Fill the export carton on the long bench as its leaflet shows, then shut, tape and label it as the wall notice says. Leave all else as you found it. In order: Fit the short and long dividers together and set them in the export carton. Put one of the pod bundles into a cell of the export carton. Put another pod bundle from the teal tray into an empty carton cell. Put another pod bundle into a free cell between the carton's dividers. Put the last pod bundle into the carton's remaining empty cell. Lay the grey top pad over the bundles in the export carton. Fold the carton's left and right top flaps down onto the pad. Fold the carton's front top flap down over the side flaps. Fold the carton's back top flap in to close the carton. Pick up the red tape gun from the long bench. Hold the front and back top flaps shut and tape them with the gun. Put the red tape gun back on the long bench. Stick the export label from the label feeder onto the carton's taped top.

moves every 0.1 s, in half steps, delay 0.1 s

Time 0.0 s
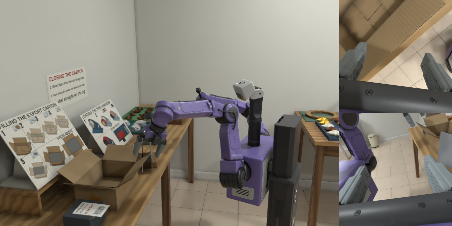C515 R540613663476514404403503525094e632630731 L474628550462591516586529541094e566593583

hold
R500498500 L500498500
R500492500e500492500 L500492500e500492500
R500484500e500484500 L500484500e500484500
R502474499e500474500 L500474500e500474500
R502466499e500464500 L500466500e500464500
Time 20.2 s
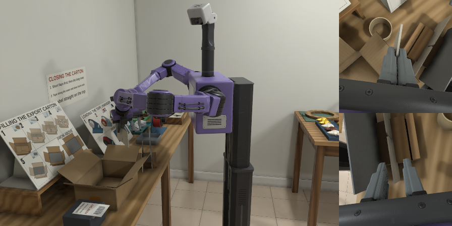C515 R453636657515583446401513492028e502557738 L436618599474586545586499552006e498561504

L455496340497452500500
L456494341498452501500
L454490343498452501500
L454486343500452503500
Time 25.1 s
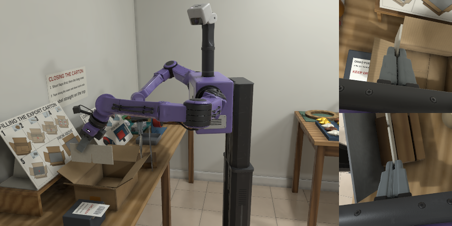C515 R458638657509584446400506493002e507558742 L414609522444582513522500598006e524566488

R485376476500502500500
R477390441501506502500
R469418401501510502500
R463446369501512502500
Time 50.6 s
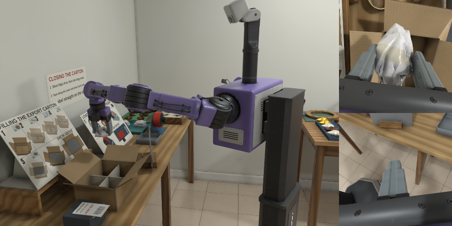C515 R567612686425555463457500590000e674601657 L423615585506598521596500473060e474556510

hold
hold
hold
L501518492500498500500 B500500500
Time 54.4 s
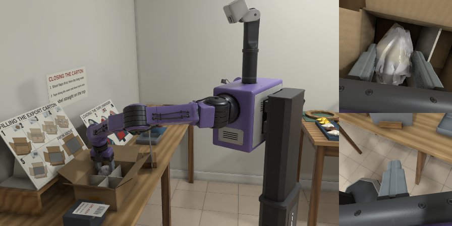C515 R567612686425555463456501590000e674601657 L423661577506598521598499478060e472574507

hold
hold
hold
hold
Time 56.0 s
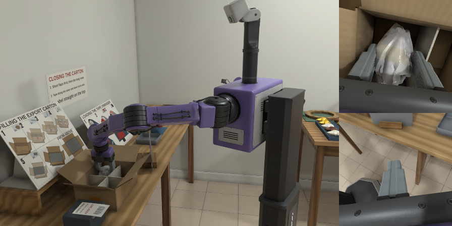C515 R567612686425555463456501590000e674601657 L425661577505598521598500478060e473574506

L496498501
L488500502
L487502503
L491506502
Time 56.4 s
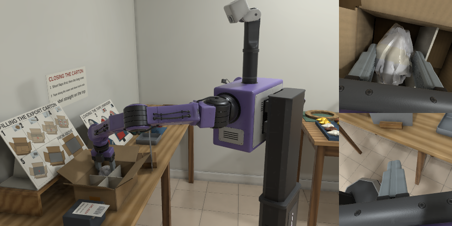C515 R567612686425555463456501590000e674601657 L424661577505598521598500479060e472574507

L496508501
L498512501
L500514500
L500516500
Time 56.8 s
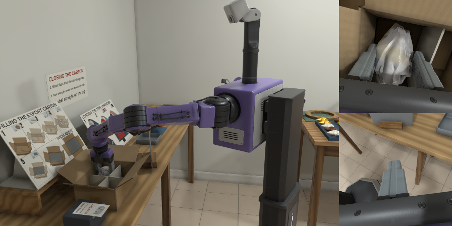C515 R567612686425555463456500590000e674601657 L423662577505598521598500479060e472575508

L500516500
L500516500
L500516500
L500516500
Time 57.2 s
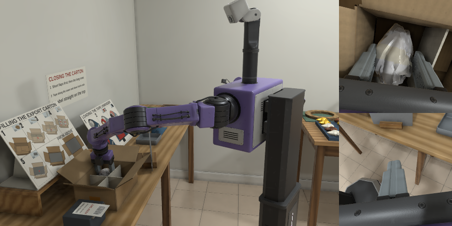C515 R567612686425555463456500590000e674601657 L423665577505598521598500479060e472576509

L500514500
L500514500
L500514500
L500514500500500500506
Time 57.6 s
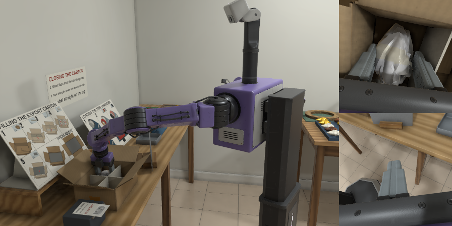C515 R567612686425555463456500590000e674601657 L423668577505598521598500479060e472577509

L502510499
L504506499
hold
hold
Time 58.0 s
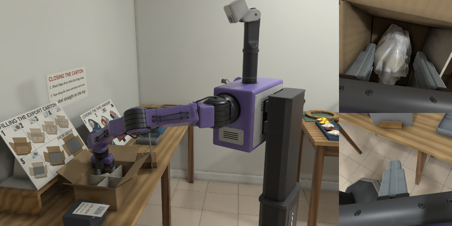C515 R567612686425555463456501590000e674601657 L424669577505598521598500479066e472578510

hold
hold
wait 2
L502498499
hold
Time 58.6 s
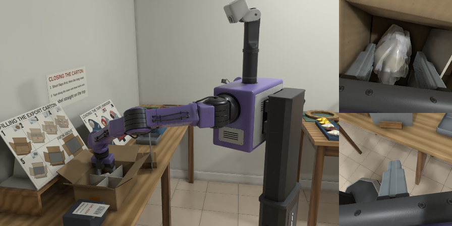C515 R567612686425555463456501590000e674601657 L424669577505598521598500479066e472578509

hold
hold
L503496500
L502476499
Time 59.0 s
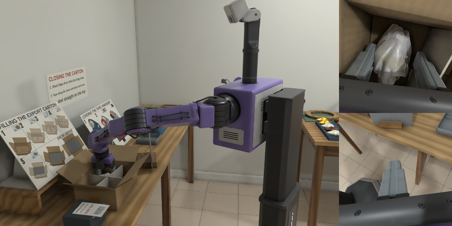C515 R567612686425555463456500590000e674601657 L424668577505598521598500479066e472578509

L500454497
L499428496
L499414496
L499406496
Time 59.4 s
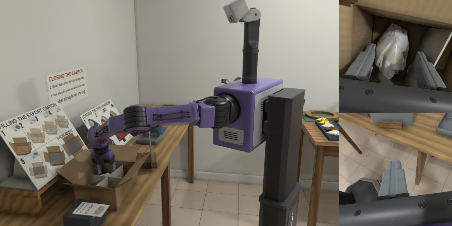C515 R567612686425555463456501590000e674601657 L424657576504598521598500479066e473573506

L498406494
L491410489501492502500
L480418483503480503504
L464430470505464506500
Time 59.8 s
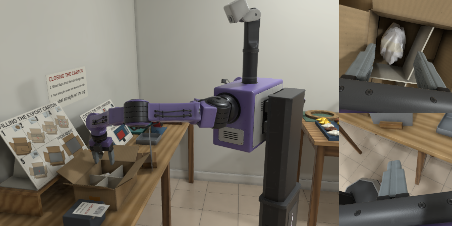C515 R567612686425555463456501590000e674601657 L423645575503598522598501482071e474567501

L451442460509450508504
L442450452513440510500
L435452450516434510500
L432452447519432510500
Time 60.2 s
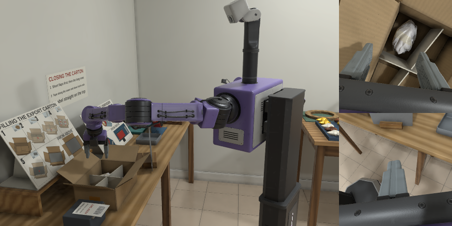C515 R567612686425555463456501590000e674601657 L414636568491596527599506513075e476566494

L432450447522432510505
L434450446523432509500
L435448447525434508500
L436452449526438507500
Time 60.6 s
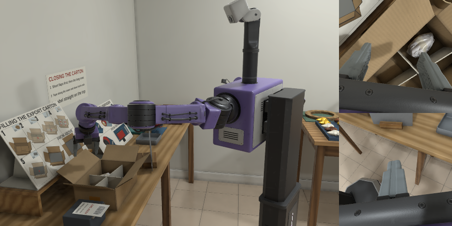C515 R567612686425555463456500590000e674601657 L402626558473591532584506553080e480566486

L440454454526442507500
L448462460522452505500
L462470470518464506500
L476482481511478504500
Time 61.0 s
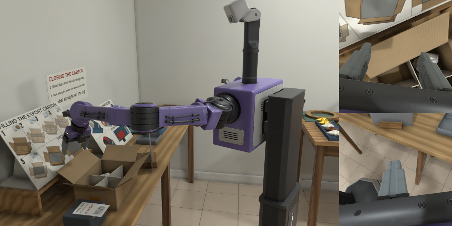C515 R567612686425555463456500590000e674601657 L395621553462586535569501573080e482567482

hold
hold
hold
hold
B500500498
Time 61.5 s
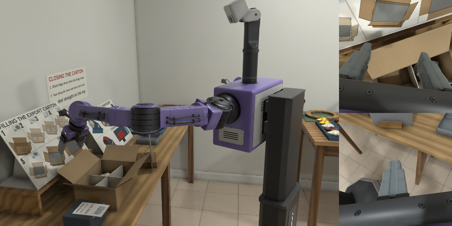C515 R567612686425555463456501590000e674601657 L393620551460585535565500576080e482567482

B500500491
B500500481
B500500470
L501498504 B500500461
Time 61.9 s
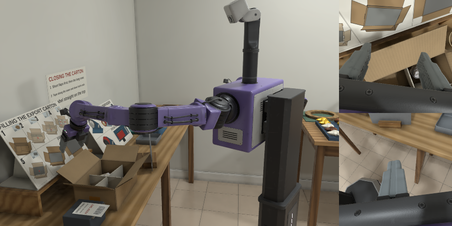C515 R573612687423555467461500592000e678601653 L393620560461585537569500573080e479567487

R504500502 L502498506 B500500452
B500500444
L501500504 B500500436
B500500430
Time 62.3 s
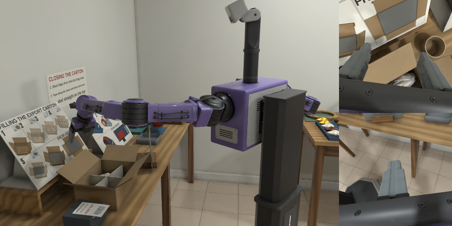C515 R593612689419555479475500597000e692601639 L396620592467585542579500561080e470567506

B500500424
B500500420
R503500500 L501498502 B500500416
B500500414
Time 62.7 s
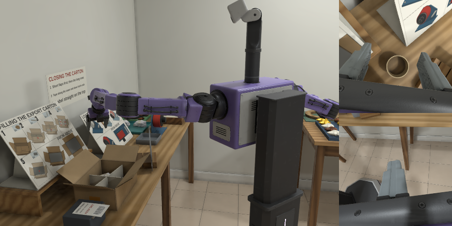C515 R623612686416555497497501600000e708601616 L409620635478585548591500542080e461567535

B500500413
B500500413
B500500414
B500500417
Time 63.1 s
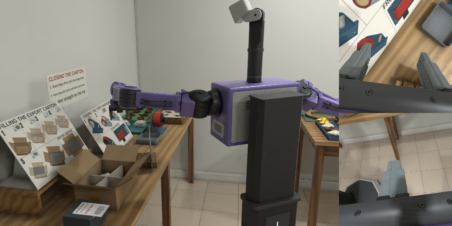C515 R654612676418555518522500598000e719601587 L434620679490585552598500519080e460567569

R499500498 B500500421
L499500498 B500500426
B500500432
B500500440
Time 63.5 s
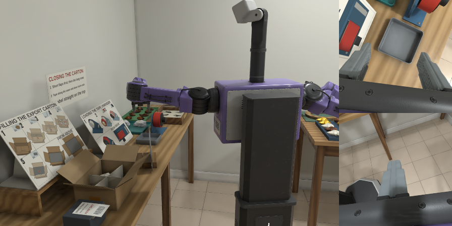C515 R680612659425555536544501590000e722601560 L467620713502585553600500496080e466567597

B500500448
R498500501 L497500497 B500500457
B500500466
B500500476
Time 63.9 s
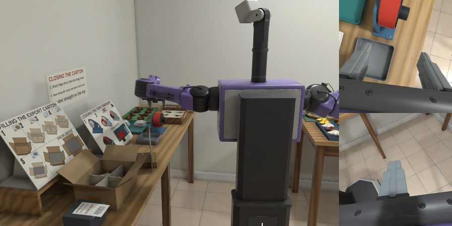C515 R690612649429555544553501585000e722601543 L484620726508585552599500485080e472567614

L496500498 B500500485
R497498503 L496500498 B501500495
B506500503
B514500508
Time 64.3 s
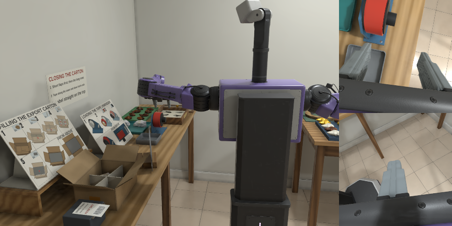C515 R692611648430554546555500584000e721601541 L487619729509585553599500483080e473567617

B523500512
B532500517
B540501521
R498502504 L498504504 B548501525
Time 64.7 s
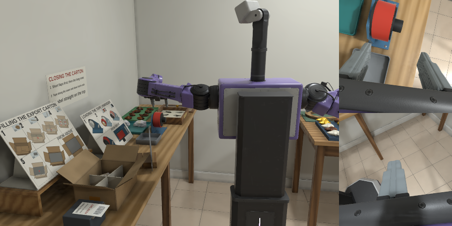C515 R689612667428554542551500586000e723601559 L481619737507585553599500488080e472567624

B554501527
L497502500 B560501529
L498502501 B565502533
B570502535
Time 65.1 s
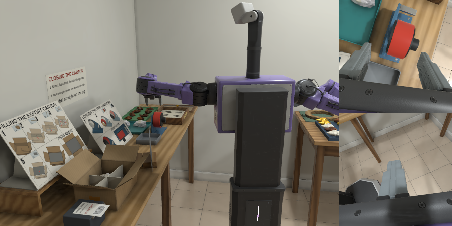C515 R682612694425555537545500590000e725601593 L470620749503585553600500495080e469567637

B573502536
B575502536
B576503538
B575503537
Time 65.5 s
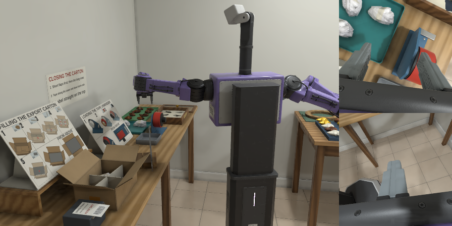C515 R670612733421555529535501594000e723601636 L453620766497585553600500505080e464567653

B574503536
B572502534
B569502533
B565502531
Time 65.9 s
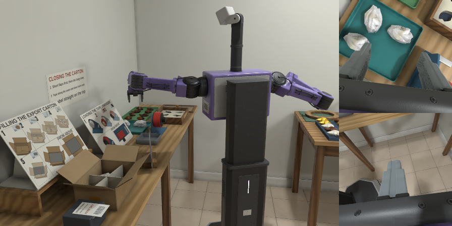C515 R652612773419555520524501597000e716601678 L432620781491585552599500516080e457567669

B560502530
B553502525
R500498497 L500498497 B546501521
B539501518
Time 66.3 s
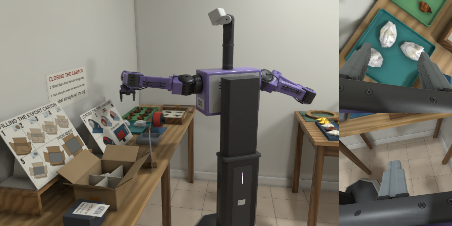C515 R639612796418555514518501598000e709601709 L420620789488585552597500523080e451567680

R505498496 L503496497 B531501514
B522501511
R502498496 B513500505
hold
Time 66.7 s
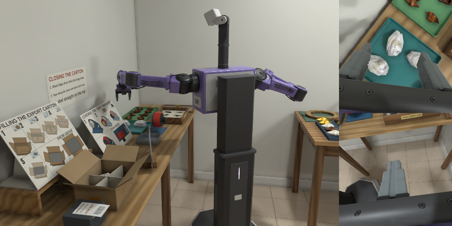C515 R633612807417555512515501599000e705601723 L413620794486585551597500526080e448567685

hold
hold
hold
hold
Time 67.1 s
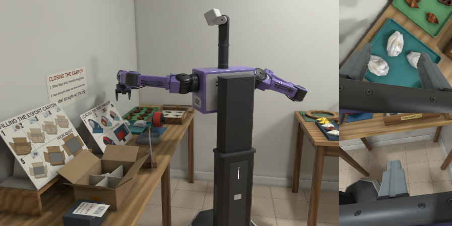C515 R633612806417555512515500599000e705601722 L414620793486585551597500526080e448567685

L501524507
L503548510
L507584515
L507610520
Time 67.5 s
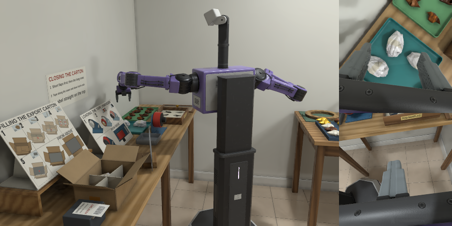C515 R633612806417555512515500599000e705601723 L414626794486585551597500526080e448568687

L505624522500502500500
L501624520
L500608516
L499588508
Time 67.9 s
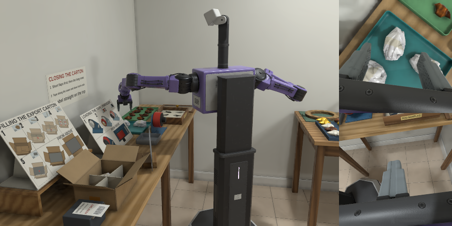C515 R633612807417555512515501599000e705601723 L414645798487585551597500525080e448572694

L500554506
L501528502
hold
hold
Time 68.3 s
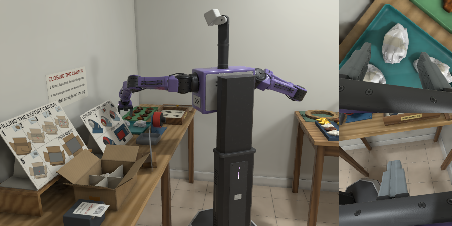C515 R633612807417555512515500599000e705601723 L414652798487585551597500525080e449574697

L500500500
hold
L498508504500502500500
L497522513500508500500
L497540521500514500500
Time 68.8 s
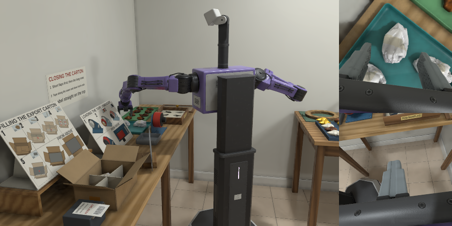C515 R633612806417555512515500599000e705601723 L414653798487585551597500525080e449575698

L494554531500518500500
L494562531500518500500
L495558528500516500500
L497550521500510500497
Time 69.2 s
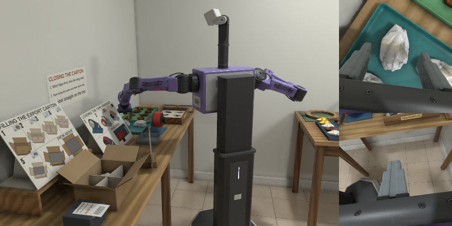C515 R633612807417555512515500599000e705601723 L414661803492585552599500515080e452581706

L497544518
L496534514501502502497
L488522507501502502497
L487514503501500502497
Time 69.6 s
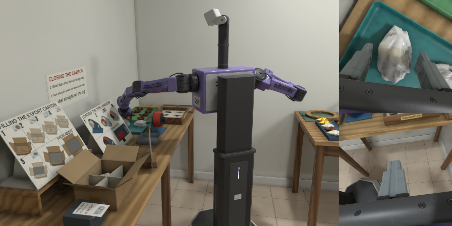C515 R633612806417555512515500599000e705601723 L413668806494585552599500512074e455587711

L489516499500500500497
L496520498
hold
L500508500
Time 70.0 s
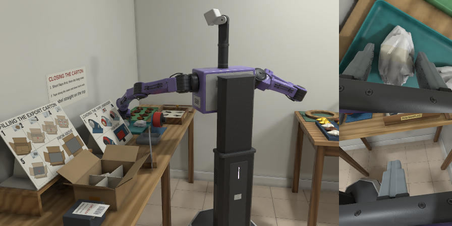C515 R633612806417555512515500599000e705601723 L411671806494585553599500512071e456589713

hold
L499500498500500500497
hold
L500500500500500500497
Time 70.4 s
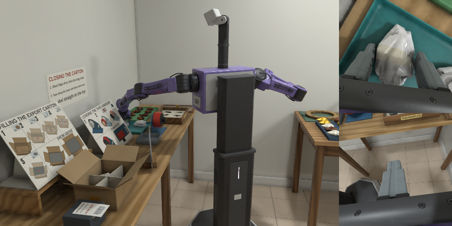C515 R633612806417555512515500599000e705601723 L411672806494585552599500512068e456589713

hold
L500500500500500500497
hold
L500500500500500500497
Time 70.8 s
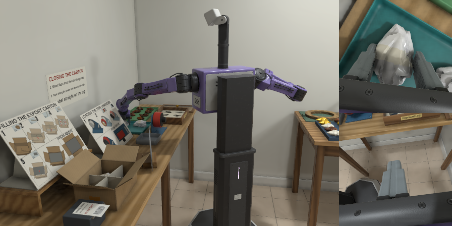C515 R633612807417555512515500599000e705601723 L411672806494585552599500512062e456589713

hold
L500498500500500500497
hold
hold
L500500500
L500500500500500500497
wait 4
L501498502
hold
hold
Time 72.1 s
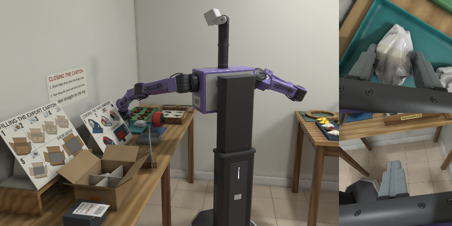C515 R633612806417555512515500599000e705601723 L411671806494585552599500512061e456589713

L500500500
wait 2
L500478500
L500456500
L502428499498502501500
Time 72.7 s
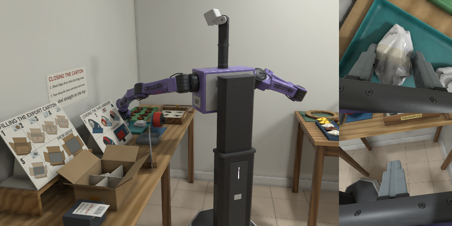C515 R633612807417555512515501599000e705601723 L411670806494585552599500512061e455588712

L506414495497506503500
L513412487492518506500
L522418476486532512500
L531428466482546515500
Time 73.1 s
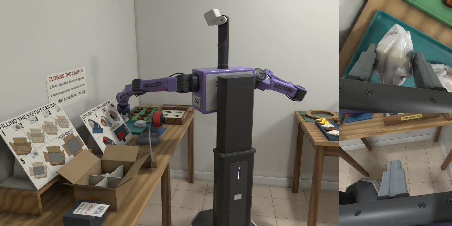C515 R633612806417555512515501599000e705601723 L412657805495586551600502507061e452579707

L538434461479556518500
L542436457477562519500
L544436456476566518500
L545436454477566516500
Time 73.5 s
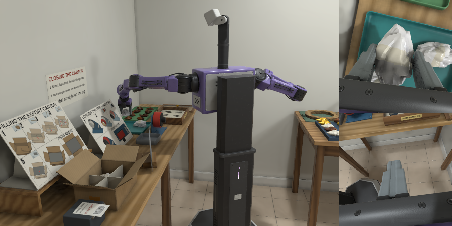C515 R633612806417555512515501599000e705601723 L418646799499591542596512476061e450572701

L545436454478568514500
L544436453479568512500
L545436454478570511500
L545434454478570508500
